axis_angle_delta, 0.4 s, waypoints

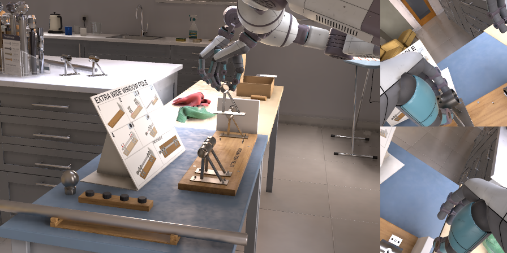R 773 -521 230, -25 2 -97, 97 2 -25, 36, tips 21 30 153, 34 86 155, 9 87 154. L 691 -292 241, -2 2 -100, -100 0 2, 28, tips 21 -34 153, 34 -82 155, 9 -82 154. Base. Camera 423 1382 533, 22 -94 -26, -97 -24 3

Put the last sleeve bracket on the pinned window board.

right position: 0.1 0.0 0.0; gripper: 3.6; thumb: 0.0 0.0 0.0; index: 0.0 0.0 0.0; middle: 0.0 0.0 0.0
left position: -0.2 -8.7 -5.8; rotation: -0.43 0.88 0.20 0.5; gripper: 1.3; thumb: 0.1 -1.9 -0.6; index: -0.1 1.0 -0.3; middle: 0.0 0.9 -0.3
base: 0.0 0.0 0.0
